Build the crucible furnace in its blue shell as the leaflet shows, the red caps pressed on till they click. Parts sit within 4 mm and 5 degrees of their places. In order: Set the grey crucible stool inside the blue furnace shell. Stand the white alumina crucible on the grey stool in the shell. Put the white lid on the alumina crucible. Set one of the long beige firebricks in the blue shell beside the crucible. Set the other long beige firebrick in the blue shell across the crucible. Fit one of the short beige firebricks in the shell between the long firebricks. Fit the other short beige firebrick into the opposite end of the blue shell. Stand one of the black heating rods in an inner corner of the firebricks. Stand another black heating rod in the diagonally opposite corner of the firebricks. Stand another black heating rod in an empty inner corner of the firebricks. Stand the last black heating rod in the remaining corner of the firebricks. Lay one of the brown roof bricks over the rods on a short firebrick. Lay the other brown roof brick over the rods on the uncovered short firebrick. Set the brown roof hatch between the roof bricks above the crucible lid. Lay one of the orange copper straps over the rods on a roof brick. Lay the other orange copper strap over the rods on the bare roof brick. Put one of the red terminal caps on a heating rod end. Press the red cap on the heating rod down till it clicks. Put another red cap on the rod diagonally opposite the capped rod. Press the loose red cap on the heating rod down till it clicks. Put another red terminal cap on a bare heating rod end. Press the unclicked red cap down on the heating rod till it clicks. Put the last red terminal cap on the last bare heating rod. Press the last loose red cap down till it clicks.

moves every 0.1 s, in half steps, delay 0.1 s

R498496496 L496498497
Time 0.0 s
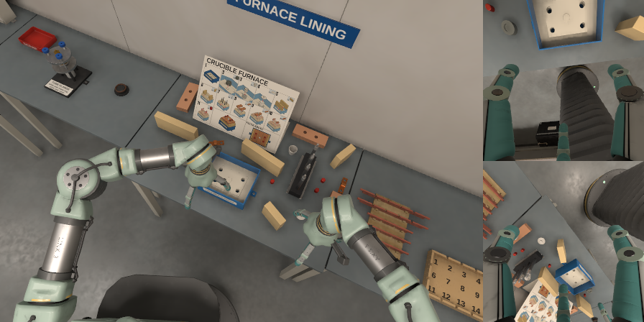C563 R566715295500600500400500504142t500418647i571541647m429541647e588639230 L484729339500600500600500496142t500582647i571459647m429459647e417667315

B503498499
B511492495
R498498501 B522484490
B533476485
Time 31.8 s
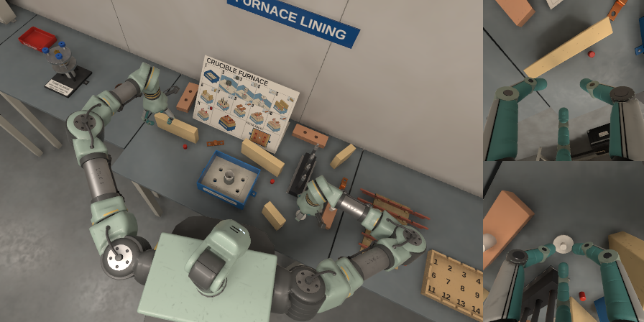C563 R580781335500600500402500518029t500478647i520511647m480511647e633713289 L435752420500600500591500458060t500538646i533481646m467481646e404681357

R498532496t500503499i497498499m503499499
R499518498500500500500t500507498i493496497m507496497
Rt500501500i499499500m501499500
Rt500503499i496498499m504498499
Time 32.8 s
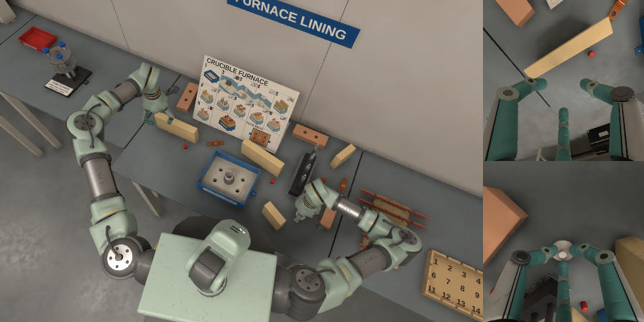C563 R579786335500600500402500517020t500483647i516509647m484509646e632717289 L435752420500600500591500458060t500538646i533481646m467481646e404681357

Rt500506500i496498500m504498500
R499498498t500506500i496498500m504498500
Rt500506500i496498500m504498500
Rt500501499i500499500m505497500
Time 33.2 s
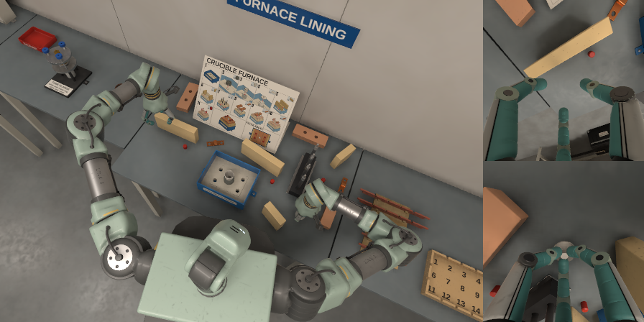C563 R580786334500600500402500518010t500489647i512507647m488507647e632717289 L435752420500600500591500458060t500538646i533481646m467481646e404681357

Rt500504498i496497498m504497498
Rt500507496i491495495m508495495
Rt500509495i489494494m509495494
Rt500507496i492495495m507496495
hold
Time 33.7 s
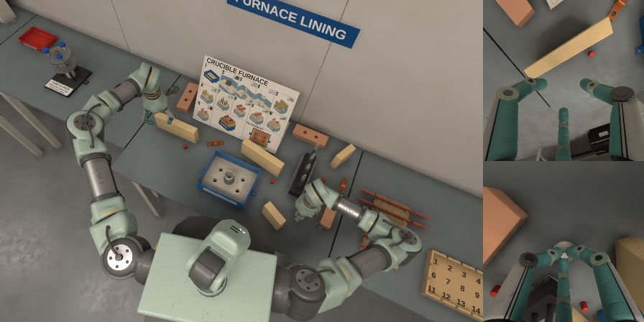C563 R579787334500600500402500517008t500490647i511507647m489506647e632717289 L435752420500600500591500458060t500538646i533481646m467481646e404681357

R499486498
R499468498i492495496
R492440502500498500500t500507497m508495496
R481412507500496500500i491495495
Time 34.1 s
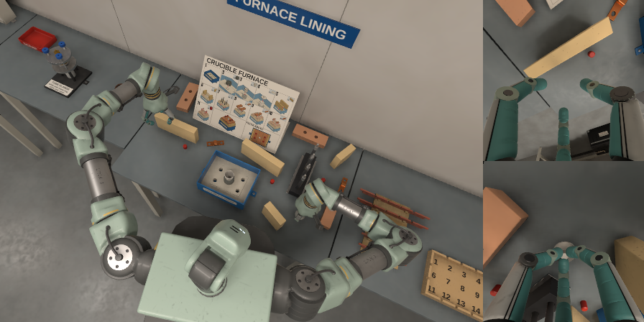C563 R579785334500600500402500517008t500490646i511507646m489506646e632716289 L435752420500600500591500458060t500538646i533481646m467481646e404681357

R459398515500494500500
R433394527500490500500
R408408539500488500500i491494495m509495495e449462606
R388426549498488501500t500508496
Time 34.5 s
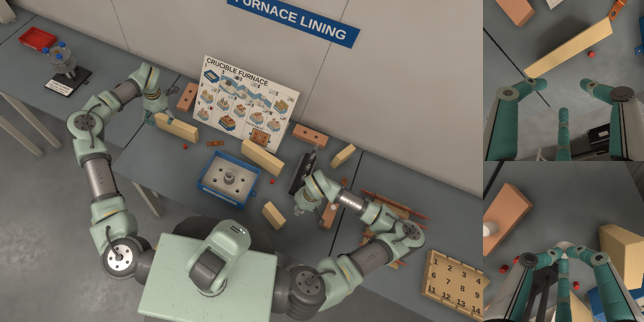C563 R575771337500600500401500515008t500490647i511507646m489506646e631710295 L435752420500600500591500458060t500538646i533481646m467481646e404681357

R377448554498488501500i490494495
R370464558500486500500
R367476557500486500500i490494494m510494494
R366484557500486500500
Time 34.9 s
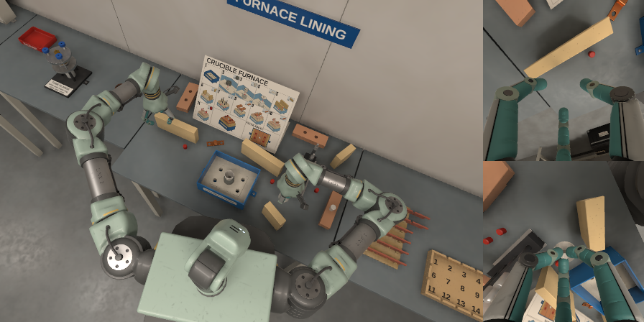C563 R556761345500600499400500508007t500490647i511507646m489506646e619706314 L435752420500600500591500458060t500538646i533481646m467481646e404681357

R366488557500486500500i489493494
R367492559501486502500t500509496
R367494557501486502500
R368496558501488502500
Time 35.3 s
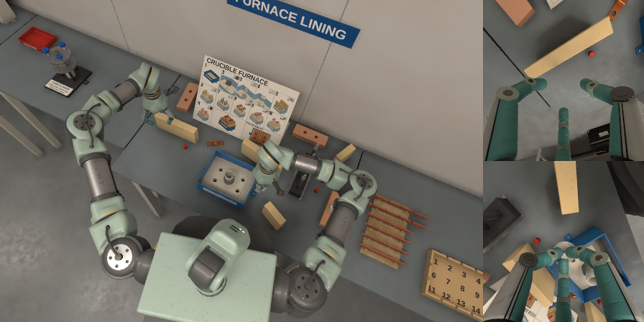C563 R535759355501600499400501500007t500490647i511507646m489506646e600706331 L435752420500600500591500458060t500538646i533481646m467481646e404680357

R376496552503490501500
R392498547503492501500
R413502537503494501500
R436506528500494500500
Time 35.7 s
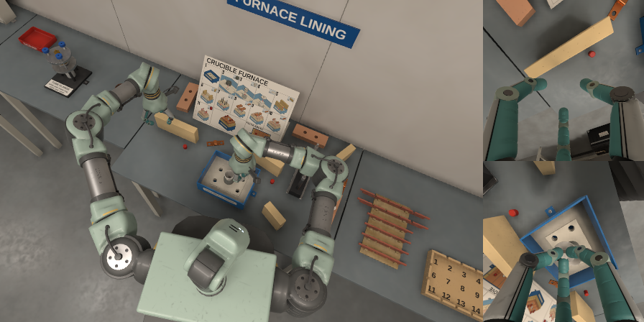C563 R515759364500600499400500494007t500491647i511507646m489506646e581705341 L435752420500600500591500458060t500538646i533481646m467481646e404680357

R459508517
R479504508
R492502502
R499498498503500501500
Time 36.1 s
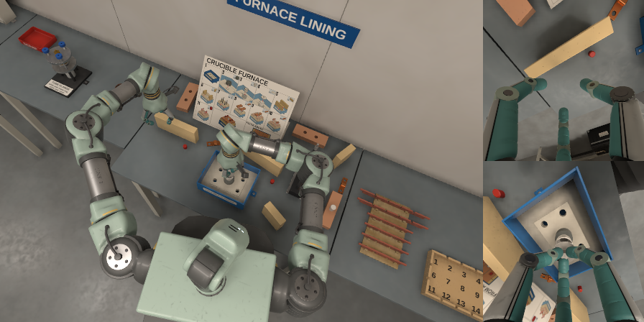C563 R506761368501600499400501491007t500491647i511507646m489506646e571705344 L435752420500600500591500458060t500538646i533481646m467481646e404680357

hold
hold
R501498497
hold
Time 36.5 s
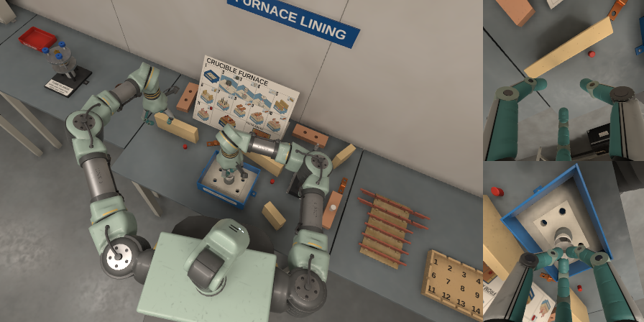C563 R506761369500600500400500491007t500491647i511507646m489506646e571705344 L435752420500600500591500458060t500538646i533481646m467481646e404680357

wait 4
R503496496
hold
hold
hold
R505508497497500499500
R506518499496500497500
R506524499
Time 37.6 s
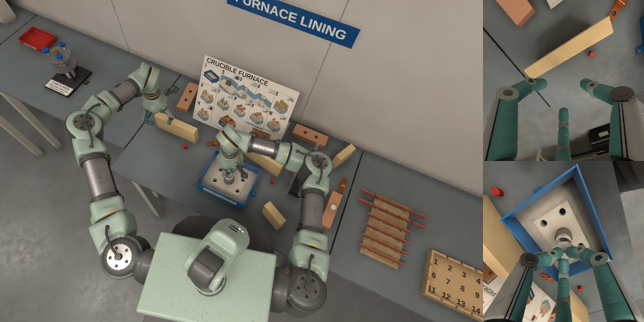C563 R506761369501600499400501491007t500491647i511507646m489506646e571705344 L435752420500600500591500458060t500538646i533481646m467481646e404680357

R504524498
R503520496
R503518496
hold
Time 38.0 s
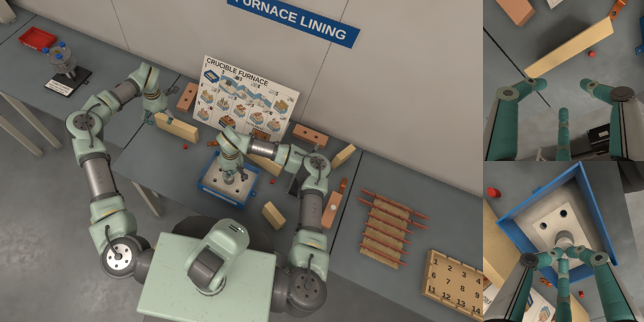C563 R506766369502600498400501491007t500491647i511507646m489506646e571708343 L435752420500600500591500458060t500538646i533481646m467481646e404680357

hold
R501500497
hold
hold
R501498497t500504498i494497497m505498498 L505490497500494500500
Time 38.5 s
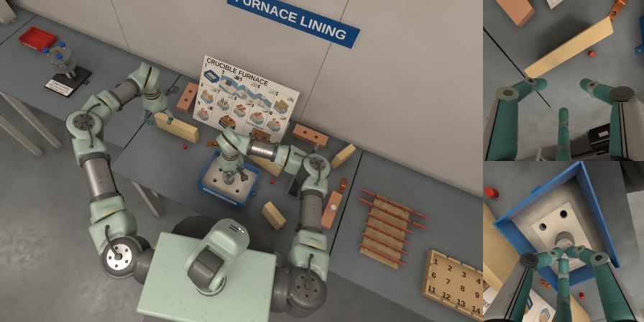C563 R507767369502600498400502491007t500491647i511507646m489506646e571709343 L435752420500600500591500458060t500538646i533481646m467481646e404680357

Rt500499500i499500500m501500500 L509484500500486500500
Rt500498500i501501500m499501500 L515482504500474500500
R503494496t500497500i502501500m498501500 L518488505500464500500
R508480494t500497499i503502499m497502499 L520496506500456500500
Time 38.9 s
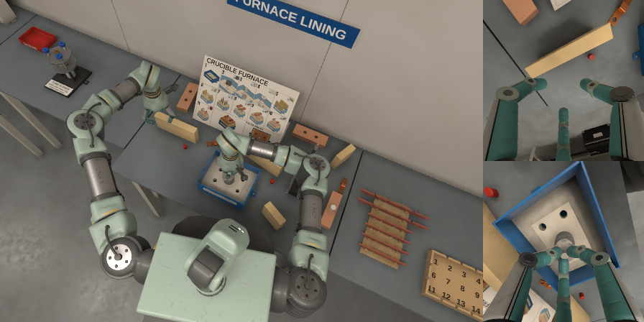C563 R507767369502600498400502491011t500489647i512508647m488507647e571709343 L436751421500600500594500466060t500538646i533481646m467481646e405680357

R520464491t500491500i507504500m493504500 L520502506500452500500
R551456476t500484500i514507500m486508500 L519504507500450500500
R582458463t500477500i519511500m480511500 L518506505500450500500
R607464451i515508500m485508500 L517506503500450500500
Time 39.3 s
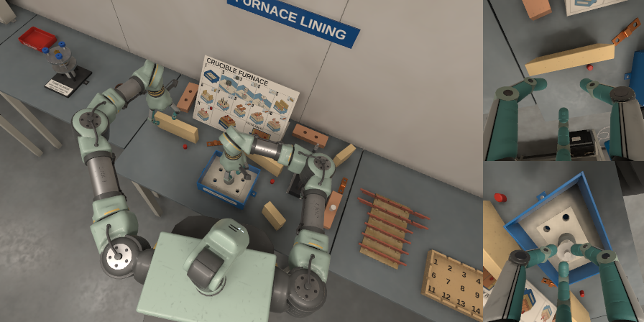C563 R510762367502600498400502491033t500476647i521512647m479512646e574706343 L439751422501600500600499491060t500538646i533481646m467481646e408681359

R622470444i509505500 L519506502501450502500
R625474442 L517506503501450502500
R626478440500500500500 L515506504500450500500
R626480440 L515508504500450500500
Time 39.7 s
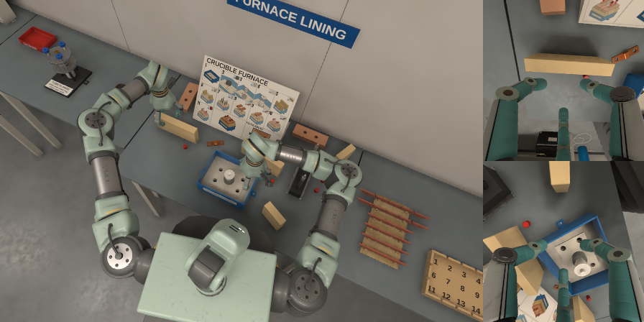C563 R529758359501600499400501491060t500462647i533519647m467519646e592703336 L441753423500600500598500519060t500538646i533481646m467481646e410682360

R626482440 L512508503500450500500
R627482441501500502500 L514510502500450500500
R627482441 L512508501502450499500
R626482440 L512510501502450499500
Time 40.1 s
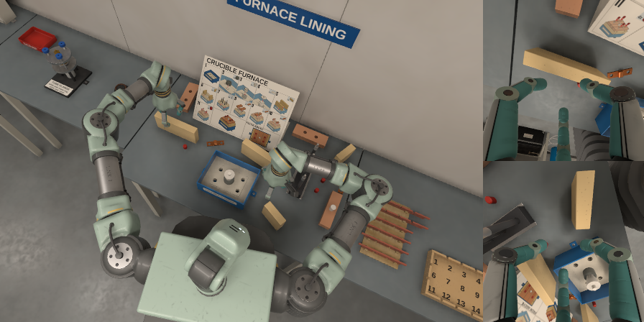C563 R549755350501600499400501491060t500462647i533519647m467519646e611701324 L443755424500600500589500545060t500538646i533481646m467481646e413684361

R626482440 L510512502502450499500
R626482440 L510514502500450500500
R625484442500500500500 L508514503501452502500
R622488444 L507514501501454502500
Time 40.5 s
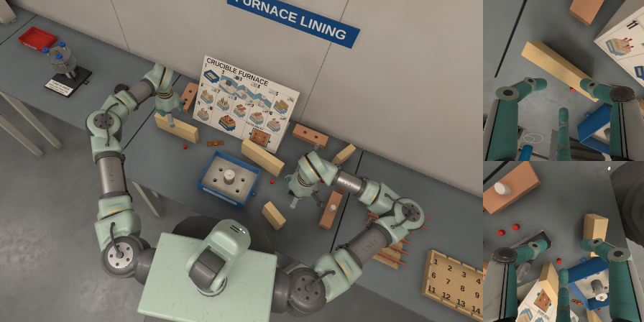C563 R569753340500600499400500491060t500462647i533519647m467519646e627698305 L445757425500600500573499568060t500538646i533481646m467481646e414686362

R612490447 L504514500500458500500
R592496456 L504514498500464500500
R568502465 L502512499500470500500
R539504479 L502510499500474500500
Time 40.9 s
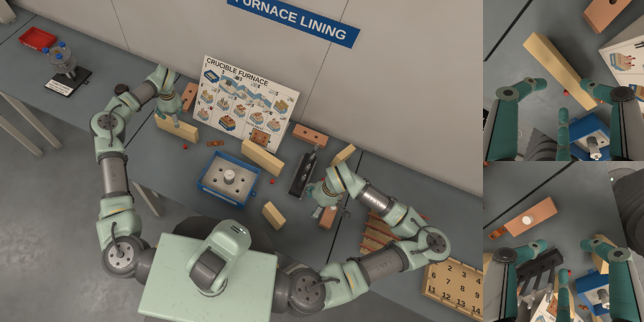C563 R587752332500600500400500491060t500462647i533519647m467519646e637696285 L446759426500600500556500583060t500538646i533481646m467481646e416688362

L501510497500478500500
L499510498500480500500
L498508496500484500500
L498506496500488500500
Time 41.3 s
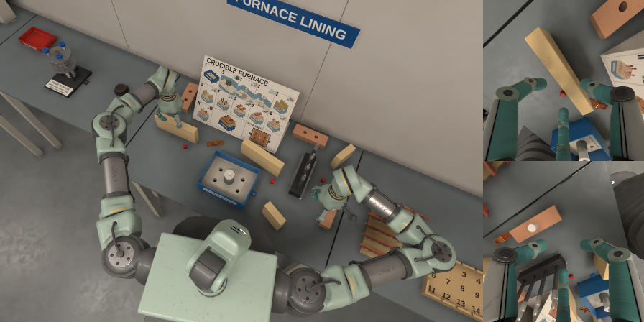C563 R591753331500600499400500491060t500462647i533519647m467519646e639696279 L447761426499600500545500589060t500538646i533481646m467481646e416689363

hold
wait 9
R497498499 L496496497
hold
hold
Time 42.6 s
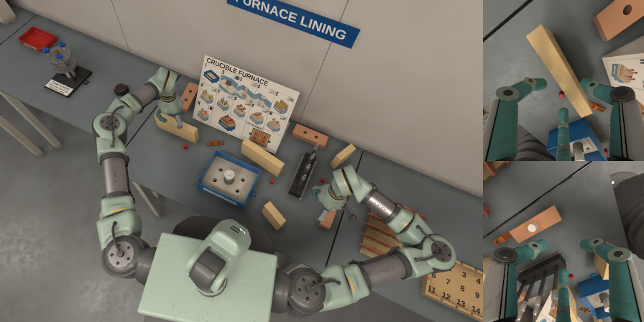C563 R590753331500600499400500491060t500462647i533519647m467519646e639696280 L447762426499600500542500591060t500538646i533481646m467481646e417690363

hold
hold
L496512500
L493528499
L493544499501500497500
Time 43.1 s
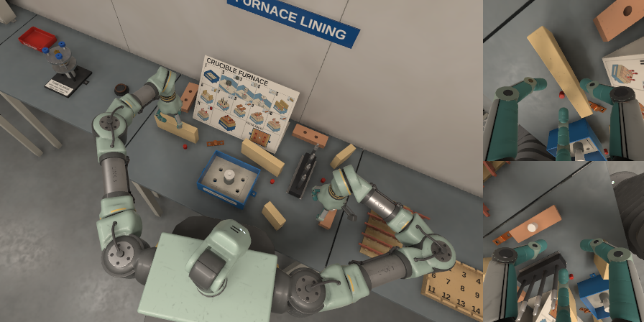C563 R590753331500600499400500491060t500462647i533519647m467519646e639696280 L446763426499600500542500591060t500538646i533481646m467481646e416690363

L496548497
L496542497
L499532498
L499518498
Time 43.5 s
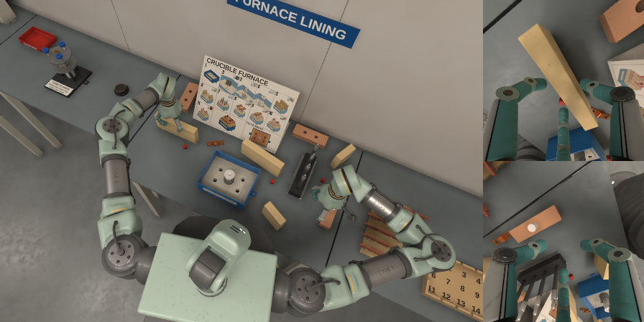C563 R590753331500600499400500491060t500462647i533519647m467519646e639696280 L445770426500600500542500591060t500538646i533481646m467481646e417694363

L501508497
hold
hold
L498498496
hold
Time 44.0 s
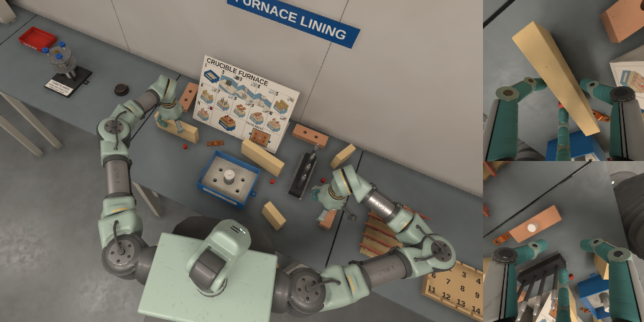C563 R590753331500600499400500491060t500462647i533519647m467519646e639696280 L446772426501600500542499591060t500538646i533481646m467481646e417696363

Lt500487500i488507500m512506500
hold
hold
Lt500493500m505503500
Lt500490499i494504500m505504500
